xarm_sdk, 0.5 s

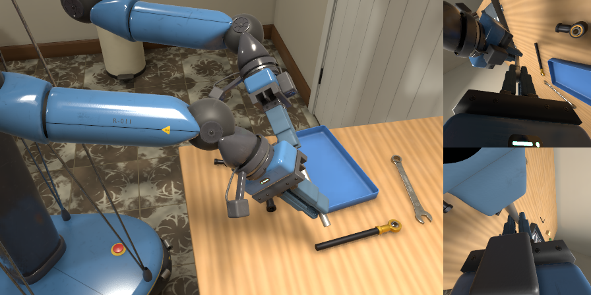R 658 87 103, 75 21 -62, 61 14 78, 11. L 580 155 150, 68 -58 -45, 8 67 -74, 12. Camera 715 -350 627, -34 64 -69, 88 47 0
right.set_servo_cartesian([657.8, 87.4, 102.9, 128.7, -1.5, 104.5])
right.set_gripper_position(103)
left.set_servo_cartesian([580.1, 155.3, 150.5, -121.3, 30.4, -147.3])
left.set_gripper_position(106)

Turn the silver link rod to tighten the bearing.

right.set_servo_cartesian([657.0, 87.6, 102.5, 129.1, -1.4, 104.7])
right.set_gripper_position(0)
left.set_servo_cartesian([580.4, 154.9, 151.0, -196.2, 62.5, -238.4])
left.set_gripper_position(0)
